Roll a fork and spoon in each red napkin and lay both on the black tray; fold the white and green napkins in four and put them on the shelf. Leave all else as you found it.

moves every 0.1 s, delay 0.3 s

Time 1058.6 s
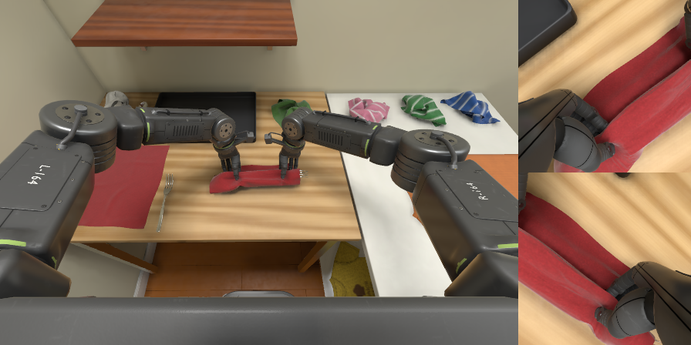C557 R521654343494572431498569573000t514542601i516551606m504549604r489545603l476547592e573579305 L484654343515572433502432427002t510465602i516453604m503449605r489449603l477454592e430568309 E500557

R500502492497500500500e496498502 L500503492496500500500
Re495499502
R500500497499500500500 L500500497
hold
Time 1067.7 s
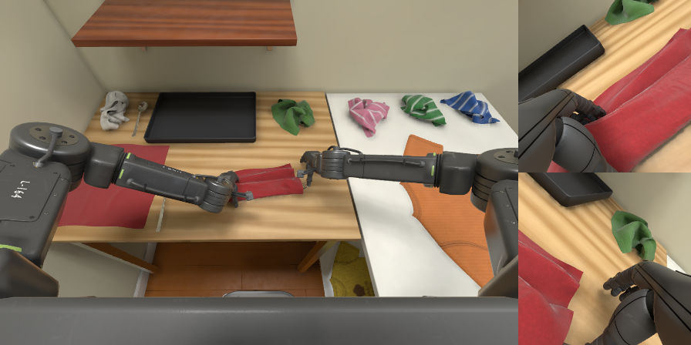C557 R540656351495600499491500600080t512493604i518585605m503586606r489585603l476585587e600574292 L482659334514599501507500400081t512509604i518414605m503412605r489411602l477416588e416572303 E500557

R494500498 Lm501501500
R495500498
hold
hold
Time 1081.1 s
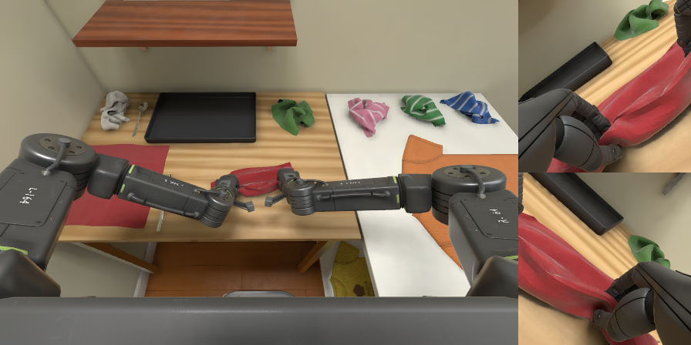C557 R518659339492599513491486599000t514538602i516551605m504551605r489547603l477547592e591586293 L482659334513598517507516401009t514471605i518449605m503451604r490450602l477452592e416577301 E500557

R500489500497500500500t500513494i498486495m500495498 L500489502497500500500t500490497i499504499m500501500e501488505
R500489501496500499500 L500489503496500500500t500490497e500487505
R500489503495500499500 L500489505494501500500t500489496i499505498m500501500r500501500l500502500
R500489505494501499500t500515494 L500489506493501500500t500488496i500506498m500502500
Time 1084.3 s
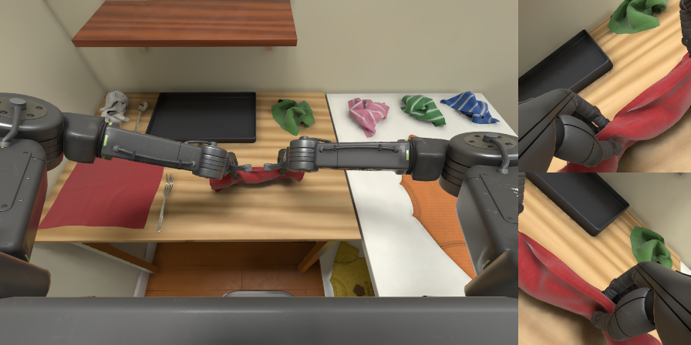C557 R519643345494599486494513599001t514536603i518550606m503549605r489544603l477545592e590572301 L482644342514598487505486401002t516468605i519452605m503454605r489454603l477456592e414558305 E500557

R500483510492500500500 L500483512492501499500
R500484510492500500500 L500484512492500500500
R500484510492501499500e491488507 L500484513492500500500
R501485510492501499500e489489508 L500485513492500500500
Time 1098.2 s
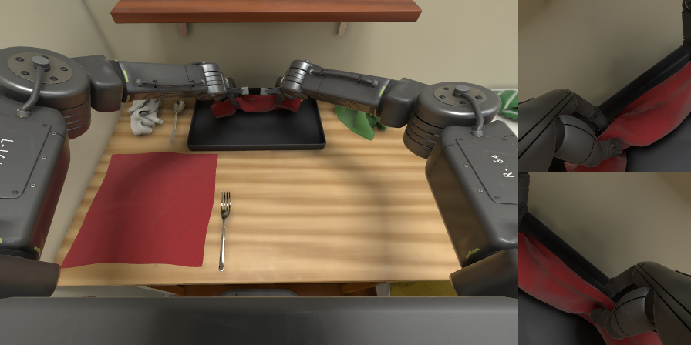C557 R517620393493599511497489599000t517538603i522550606m503549605r489544603l477544592e572560310 L481620392514598511501511401002t516468605i520452605m504454605r489454603l477456592e429549311 E500557

R500502493497500500500
L500500496
hold
hold
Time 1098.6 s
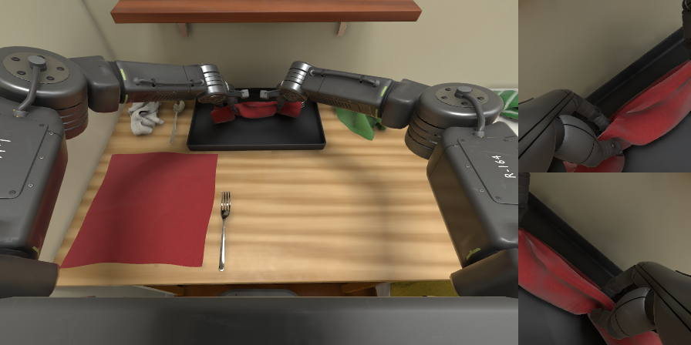C557 R517622389493600504497496600000t517538603i522550606m503549605r489544603l477544592e573560310 L481622388514599504501504400002t516468605i520452605m504454605r489453603l477456592e429548311 E500557

Lr501506498
hold
hold
hold
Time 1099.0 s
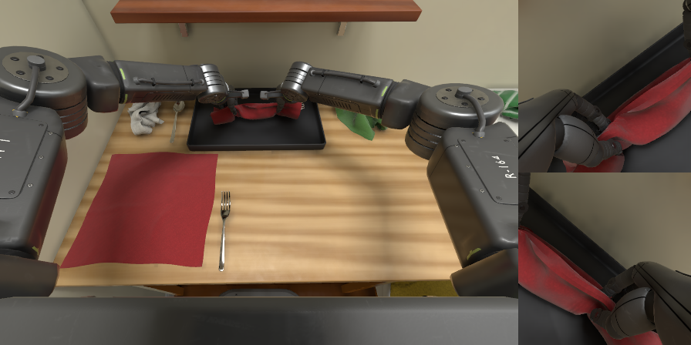C557 R517622388493600503497497600000t517538603i522550606m503549605r489544603l477544592e573560310 L481622388514599504501504400002t516468605i520452605m504454605r489453603l477456592e428548311 E500557

hold
hold
hold
hold
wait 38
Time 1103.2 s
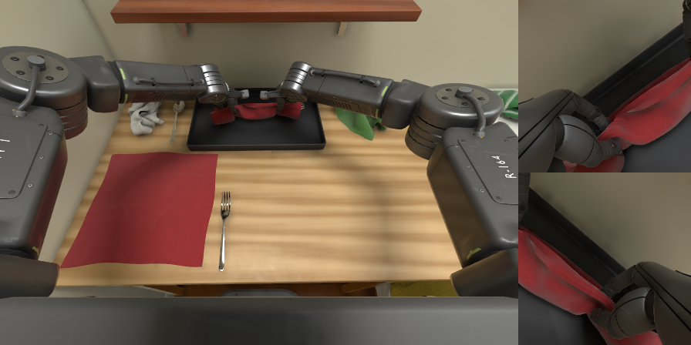C557 R517622388493600503497497600000t517538603i522550606m503549605r489544603l477544592e573560310 L481622388514599504501504400002t516468605i520452605m504454605r489453603l477456592e428548311 E500557

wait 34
R500499501499500500500 L500500501498500500500
R500500504498500500500 L500501504497500500500
R500501508497500500500 L500502508495500499500
R500502510496500500500 L500502510495500499500
R500502510496500500500 L500502510495500500500
R500502510496500500500 L500502510496500500500
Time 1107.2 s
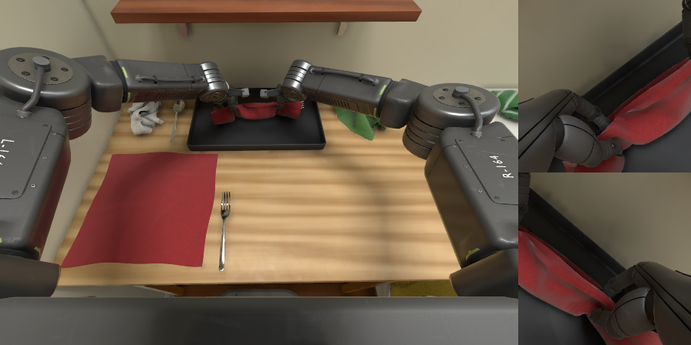C557 R517622390493600501497499600000t517538603i522550606m503549605r489544603l477544592e571561311 L480623389514599501501500400002t516468605i520452605m504454605r489453603l477456592e430549311 E500557

R500502509497500500500 L500502509496500500500
R500502509497500500500 L500503509
R500503509 L500503509498500500500
R500503508498500500500 L500504508498500500500
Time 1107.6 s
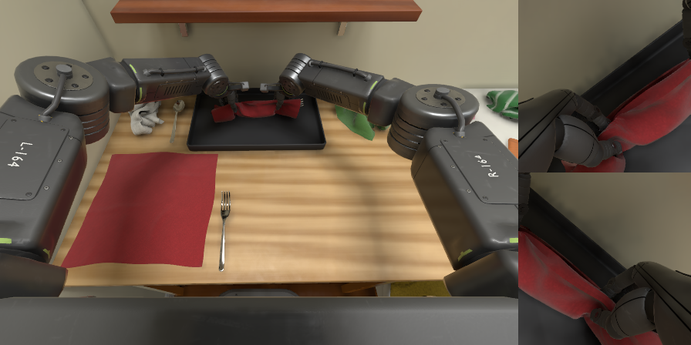C557 R517624394493600496497504600000t517538603i522550606m503549605r489544603l477544592e565562311 L481624393514599494501494400002t516468605i520452605m504454605r489453603l477456592e435553312 E500557

R500503508 L500503508
R500503507 L500503507
R500503506 L500503506
R500503505 L500504505r501506497
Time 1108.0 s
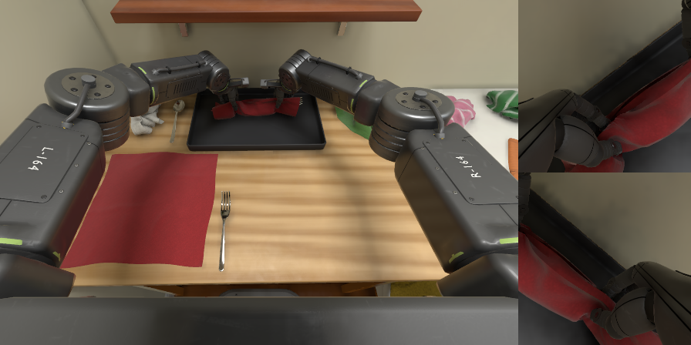C557 R517625397493600493497506600000t517538603i522550606m503549605r489544603l477544592e559563312 L481625396514599492500492400002t516468605i520452605m504454605r489454603l477456592e439556312 E500557

R500503504 L500504504501499500500
R500503504501501500500 L500505504
R500503503 L500505503501499500500
R500502502501500500500 L499505502
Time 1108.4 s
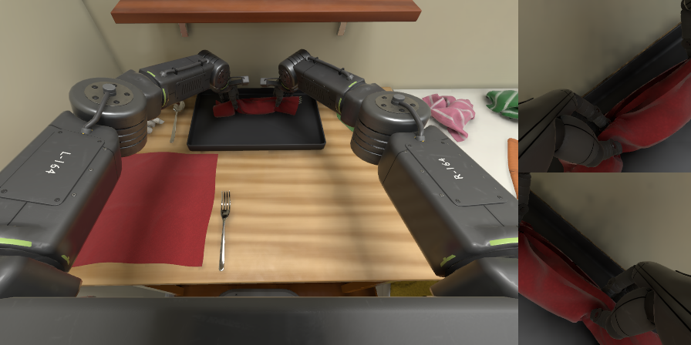C557 R517626400493600493497507600000t517538603i522550606m503549605r489545603l477544592e552565312 L480626400514599492500491400002t516468605i520452605m504454605r489454603l477456592e445560313 E500557

L500504500501500500500t500473487i497512495m500505497r501505498
Lt499478491i497509496m500503498r501504499
R500500498 Lt498484494i498506498m500502499r501503499
L499503498t498489496i500503499m500501500r501502499
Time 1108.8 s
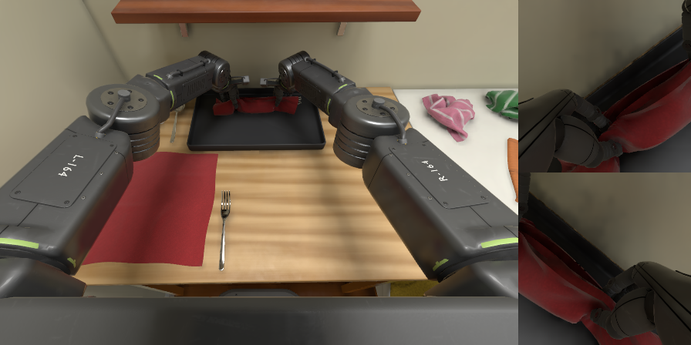C557 R517627402493600494497506600000t517538603i522550606m503549605r489545603l477544592e545566312 L480627402514599493501493400003t516469605i519454605m504455604r489454603l477456592e449562313 E500557

hold
hold
R501499497 Lt499487496m500501500
hold
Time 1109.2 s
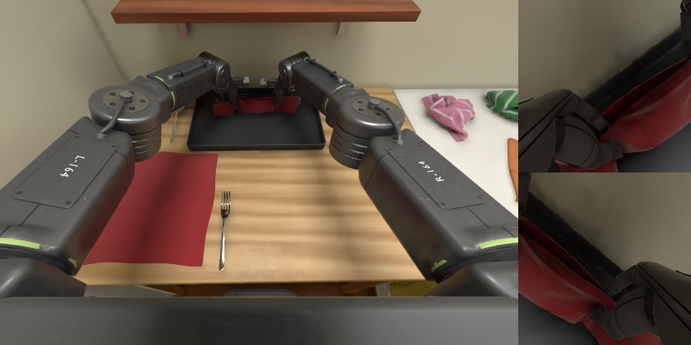C557 R517628402493600494497506600000t517538603i522550606m503549605r489545603l477544592e543566311 L480627402514599493500493400004t515471605i517454605m504454604r490454602l477456592e450563312 E500557

hold
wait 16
R500499497501500500500 Lr500501499
R500499498t499516492i495485494m500494497r500499499l500502500 L500500498t498490497i500501500m500499500r500500499l500498500
R501498499502500500500t497502499i496493497m500498499r500503499l500505500 L500500499501500500500t498496498i500498500m500497500r500498500l500495500
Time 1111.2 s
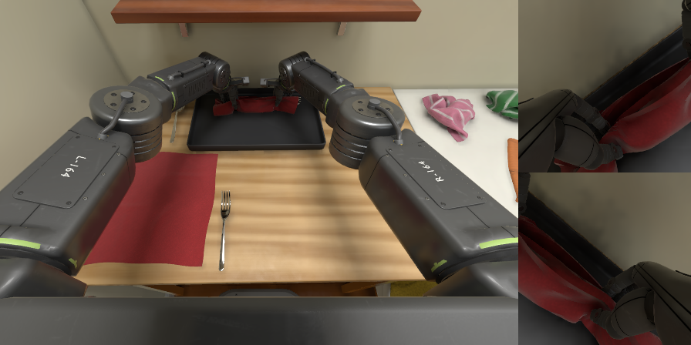C557 R517628402493600494497506600000t517538603i522550606m503549605r489545603l477544592e543566311 L480628402514599493500493400005t515471605i518455605m504454604r490454602l477456592e450563312 E500557

R500498499503500500500t496492502i497498499m500501500r500505499l500507500 L500500499502500500500t498499499i500496501m500497501r500497500l500493500
R501497499503500499500t497487502i499503499m501504500r501508500l500509500 L499499499503500499500t498504499i500493500m500493501r500494500l500490500
R500497499503500500500t498491501i499502499m500502500r500504500l500504500 L500497499504500499500t498502499i500496500m500497500l500493500
R501497499503500500500t499490500i499507500m500506500r500507500l500507500 L499496500504500500500t499507499i500492500m500493500r500492500l500492500
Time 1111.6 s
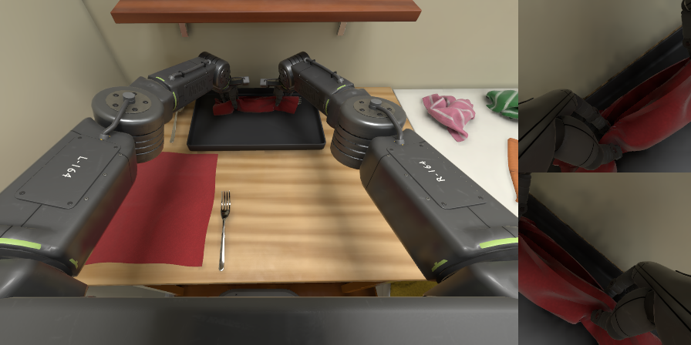C557 R517627403493600496497504600000t515536603i519550606m503549605r489546602l477547592e544566311 L481628402514599494500494400006t514471605i518453605m504452604r490452602l477454592e451563312 E500557

R500497499504500500500t500498500i500502500m500502500r500502500l500502500 L499496500504500500500t500502500i500498500m500498500r500497500l500498500
R501497499504500500500t500494500i500507500m500507500r500507500l500507500 L500497500504500500500t500506500i500494500m500493500r500494500l500494500
R501497500504501500500t500498500i500503500m500503500r500503500l500503500 L500497500504500500500t500503500i500498500m500497500r500497500l500497500
R501497501504500500500t500493500i500508500m500507500r500508500l500508500 L500497501505499500500t500507500i500493500m500493500r500493500l500493500
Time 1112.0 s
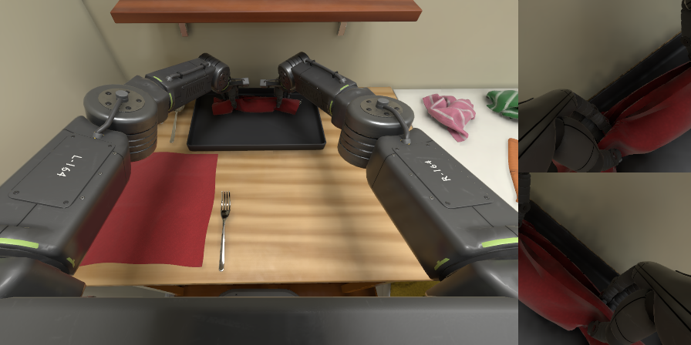C557 R517627404493600500497500600017t512524604i518554605m503554605r489554602l477556592e548566311 L480627403514599499500498400019t512476604i518445605m503445605r490444602l477443592e448563312 E500557

R500497501504500500500t500498500i500502500m500502500r500502500l500502500 L500496501505499500500t500502500i500498500m500498500r500498500l500498500
R500497501505500500500t500494500i500506500m500506500r500506500l500506500 L500497501505500500500t500505500i500495500m500495500r500495500l500495500
R500497501505500500500t500498500i500502500m500502500r500502500l500502500 L499497502505500500500t500502500i500498500m500498500r500498500l500497500
R500497502505500500500t500496500i500504500m500504500r500504500l500504500 L500497503505500500500t500504500i500496500m500496500r500496500l500496500
